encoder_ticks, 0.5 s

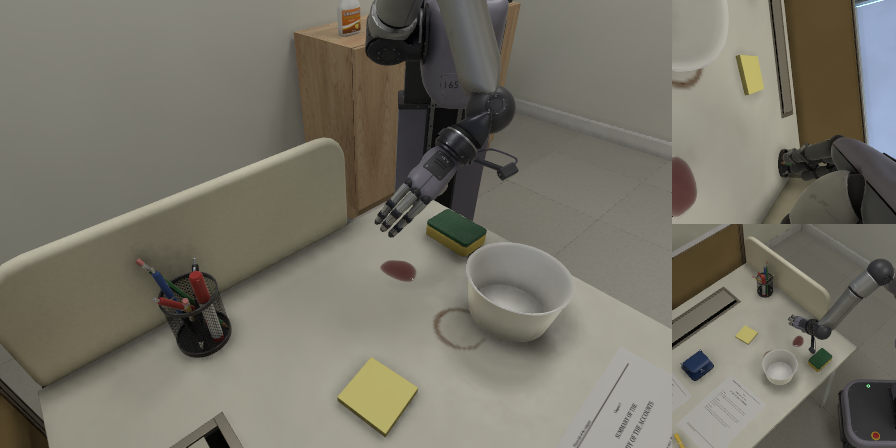R joints 142 -11 21 104 105 57 -83, 506 -123 868, -13 -48 -87, 89 -44 11, 81, tips 12 -11 103, 18 89 104, 3 89 105, -10 90 102. Torso joints 663. Camera 1034 -151 1262, -78 -13 -61, -12 99 -5
3659,1927,2281,3231,3237,2701,1099,81,12,-11,103,18,89,104,3,89,105,-10,90,102,663

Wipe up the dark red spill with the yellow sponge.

3718,1930,2436,3359,3292,2681,1445,81,13,-10,103,18,88,105,3,90,105,-10,91,102,662
